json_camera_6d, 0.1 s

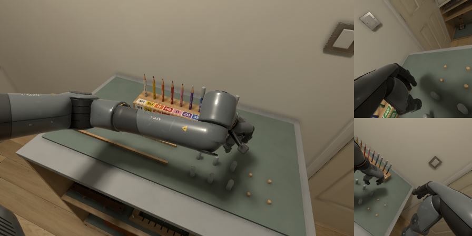R 337 63 291, -5 72 69, 33 -64 69, 96, tips 17 -13 122, 29 106 123, 6 107 125, -18 107 121. L 177 84 574, -4 68 73, -84 38 -40, 32, tips 17 -23 124, 26 -71 125, 6 -71 124, -13 -40 66. Base. Camera 562, 4 -73 -69
{"right": {"position": [0.337, 0.063, 0.291], "rotation": [-0.944, -0.259, 0.206, 0.327, -0.641, 0.694], "gripper": 0.096, "thumb": [0.017, -0.013, 0.122], "index": [0.029, 0.106, 0.123], "middle": [0.006, 0.107, 0.125], "ring": [-0.018, 0.107, 0.121]}, "left": {"position": [0.177, 0.084, 0.574], "rotation": [0.548, 0.627, -0.553, -0.835, 0.379, -0.398], "gripper": 0.032, "thumb": [0.017, -0.023, 0.124], "index": [0.026, -0.071, 0.125], "middle": [0.006, -0.071, 0.124], "ring": [-0.013, -0.040, 0.066]}, "base": [0.000, 0.000, 0.000]}

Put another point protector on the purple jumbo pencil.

{"right": {"position": [0.336, 0.063, 0.291], "rotation": [-0.944, -0.259, 0.205, 0.327, -0.641, 0.694], "gripper": 0.096, "thumb": [0.017, -0.013, 0.122], "index": [0.029, 0.106, 0.124], "middle": [0.006, 0.107, 0.125], "ring": [-0.018, 0.107, 0.121]}, "left": {"position": [0.188, 0.115, 0.574], "rotation": [0.548, 0.626, -0.555, -0.836, 0.380, -0.397], "gripper": 0.032, "thumb": [0.017, -0.023, 0.124], "index": [0.026, -0.071, 0.125], "middle": [0.006, -0.071, 0.124], "ring": [-0.013, -0.040, 0.066]}, "base": [0.000, 0.000, 0.000]}
